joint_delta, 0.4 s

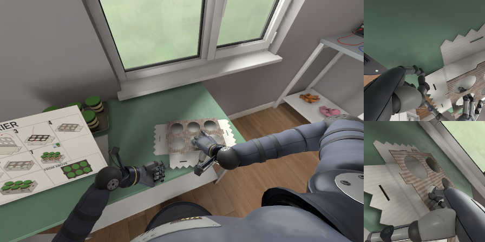R joints 53 58 -105 133 -3 -67 84, 374 -173 750, 11 -5 -99, 96 27 9, 96, tips 81 -14 103, 22 96 121, 4 100 125, -13 95 121, -39 126 82. L joints -5 27 -32 127 48 -67 143, 333 -12 810, 19 -98 -10, 2 -9 100, 0, tips 33 -78 95, 29 -110 121, 6 -40 64, -10 -38 59, -22 -37 55. Torso joints 661. Head -14 53. Camera 120 -18 1365, 59 -15 -79, -24 -97 0

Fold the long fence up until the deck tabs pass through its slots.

R507496497482540518488497t500500500i500500500m502494504r499497500l500498503 L516475483489475486512500t500500501i500500500m500500500r500500500l500500500 T499
